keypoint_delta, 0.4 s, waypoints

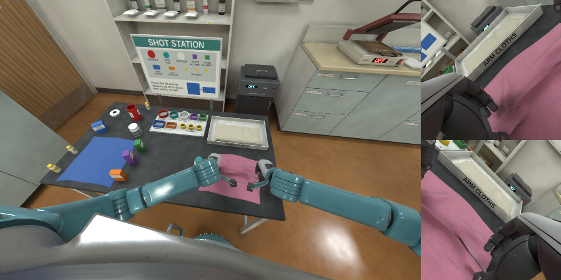R 203 559 248, 0 100 1, 16 -1 99, 35, tips 15 22 124, 21 72 125, 5 72 125. L 20 576 286, 0 100 0, -15 0 -99, 36, tips 15 -21 124, 21 -72 125, 4 -72 126. Base. Camera 608, 0 78 63, 100 0 0

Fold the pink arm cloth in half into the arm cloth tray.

R491493480501499493502499502t500500501i500501499m500500500 L495475491t500500500i500500500m500500500 B500500500
